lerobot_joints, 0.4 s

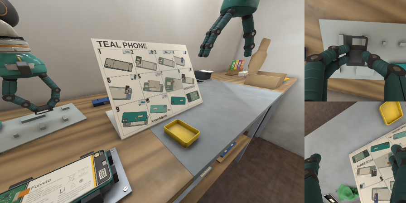R joints 98 71 -68 90 -79 98 132, 510 -281 232, 0 0 -100, 0 100 0, 126, tips 0 -75 146, 12 74 147, -12 74 147. L joints 78 65 -62 88 86 -87 -9, 529 297 80, 1 0 -100, -66 75 -1, 22, tips 0 20 145, 12 -19 146, -12 -19 146. Torso joints 465. Base. Camera 199 -11 226, 90 -12 -43, -13 -99 0
{"right_j1.pos": 98.1, "right_j2.pos": 71.3, "right_j3.pos": -68.2, "right_j4.pos": 90.5, "right_j5.pos": -79.4, "right_j6.pos": 97.5, "right_j7.pos": 132.3, "right_grip.pos": 100, "right_thumb_x.pos": 0.0, "right_thumb_y.pos": -74.9, "right_thumb_z.pos": 145.6, "right_index_x.pos": 11.5, "right_index_y.pos": 73.6, "right_index_z.pos": 146.7, "right_middle_x.pos": -11.5, "right_middle_y.pos": 73.6, "right_middle_z.pos": 146.7, "left_j1.pos": 77.6, "left_j2.pos": 65.0, "left_j3.pos": -62.1, "left_j4.pos": 87.8, "left_j5.pos": 86.0, "left_j6.pos": -87.3, "left_j7.pos": -9.3, "left_grip.pos": 17, "left_thumb_x.pos": 0.0, "left_thumb_y.pos": 20.0, "left_thumb_z.pos": 144.7, "left_index_x.pos": 11.5, "left_index_y.pos": -18.6, "left_index_z.pos": 146.2, "left_middle_x.pos": -11.5, "left_middle_y.pos": -18.6, "left_middle_z.pos": 146.2, "t1.pos": 465.4, "forward.pos": 0.0, "left.pos": 0.0, "turn_left.pos": 0.0}

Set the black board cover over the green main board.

{"right_j1.pos": 98.1, "right_j2.pos": 71.2, "right_j3.pos": -68.2, "right_j4.pos": 90.4, "right_j5.pos": -79.4, "right_j6.pos": 97.5, "right_j7.pos": 132.2, "right_grip.pos": 100, "right_thumb_x.pos": 0.0, "right_thumb_y.pos": -74.9, "right_thumb_z.pos": 145.6, "right_index_x.pos": 11.5, "right_index_y.pos": 73.6, "right_index_z.pos": 146.7, "right_middle_x.pos": -11.5, "right_middle_y.pos": 73.6, "right_middle_z.pos": 146.7, "left_j1.pos": 77.6, "left_j2.pos": 64.9, "left_j3.pos": -62.1, "left_j4.pos": 87.6, "left_j5.pos": 86.0, "left_j6.pos": -87.3, "left_j7.pos": -9.4, "left_grip.pos": 5, "left_thumb_x.pos": 0.0, "left_thumb_y.pos": 16.8, "left_thumb_z.pos": 143.8, "left_index_x.pos": 11.5, "left_index_y.pos": -16.0, "left_index_z.pos": 145.6, "left_middle_x.pos": -11.5, "left_middle_y.pos": -16.9, "left_middle_z.pos": 145.8, "t1.pos": 465.4, "forward.pos": -17.2, "left.pos": -36.9, "turn_left.pos": 0.0}
